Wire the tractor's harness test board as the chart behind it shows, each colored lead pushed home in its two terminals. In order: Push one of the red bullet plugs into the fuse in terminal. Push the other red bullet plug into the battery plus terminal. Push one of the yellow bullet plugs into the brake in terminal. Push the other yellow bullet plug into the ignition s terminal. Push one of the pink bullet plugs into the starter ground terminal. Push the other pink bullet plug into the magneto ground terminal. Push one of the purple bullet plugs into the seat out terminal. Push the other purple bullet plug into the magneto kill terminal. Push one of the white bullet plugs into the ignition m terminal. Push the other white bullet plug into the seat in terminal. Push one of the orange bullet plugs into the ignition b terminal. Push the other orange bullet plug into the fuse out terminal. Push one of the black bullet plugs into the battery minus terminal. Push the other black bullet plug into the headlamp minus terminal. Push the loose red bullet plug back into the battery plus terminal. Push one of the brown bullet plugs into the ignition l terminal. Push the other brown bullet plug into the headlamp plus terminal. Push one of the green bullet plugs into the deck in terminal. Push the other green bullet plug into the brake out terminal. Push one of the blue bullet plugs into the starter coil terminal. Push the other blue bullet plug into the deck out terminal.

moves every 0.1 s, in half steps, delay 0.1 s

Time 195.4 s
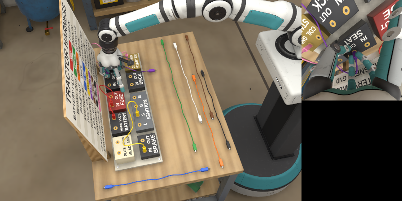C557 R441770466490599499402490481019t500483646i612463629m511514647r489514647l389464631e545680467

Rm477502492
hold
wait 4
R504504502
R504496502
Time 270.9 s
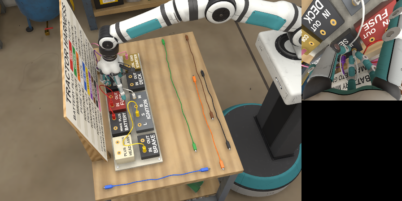C557 R443768455491600498402490481019t500483646i613463629m511513646r489514647l387463629e546677462

hold
Rr517494492
Rm482504496
hold
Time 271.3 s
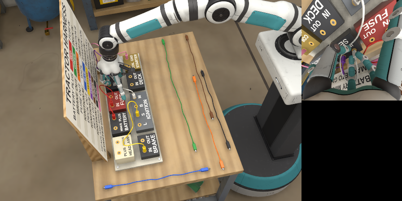C557 R443768455491600498402490481019t500483646i613463629m511514646r489514646l387463629e546677462

Rm481504496r518494492
hold
hold
hold
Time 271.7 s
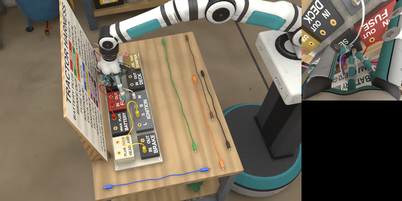C557 R443768455491600498402490481020t500483646i613463629m511515647r489514647l387463629e546677462

R504510502r518494492
R504512502
R504514502m480503495
R502516503
